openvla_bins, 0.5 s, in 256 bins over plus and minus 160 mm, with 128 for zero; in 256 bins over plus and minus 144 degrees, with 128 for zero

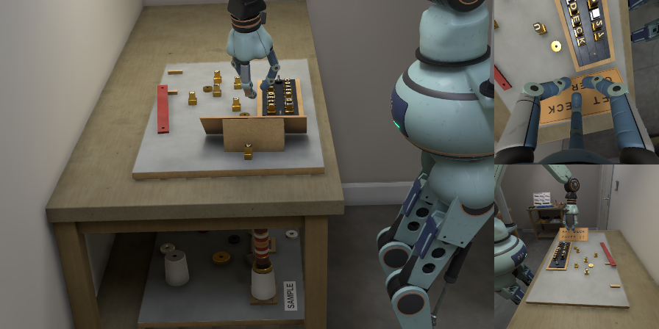R 16 -166 1510, 11 74 66, 68 43 -59, 22, tips 0 -19 147, 17 9 147, -17 9 147. Base. Camera 722, -4 -87 -49

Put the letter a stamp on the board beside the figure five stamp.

112 173 58 131 115 112 39 128 128 128 128 128 128 128 128 128 128 128 128
